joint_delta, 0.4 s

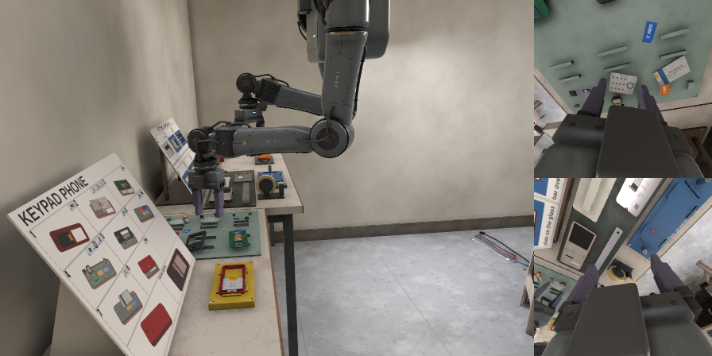R joints -21 11 -9 136 16 -114 42, 284 -242 975, 0 0 -100, -71 -71 0, 94. L joints 1 0 -23 92 2 -93 87, 411 90 835, 0 0 -100, 91 -41 0, 57. Torso joints 631. Base. Camera 265 1272 1213, -2 -97 -24, -100 3 -5

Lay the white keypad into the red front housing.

L500499503481501518497500
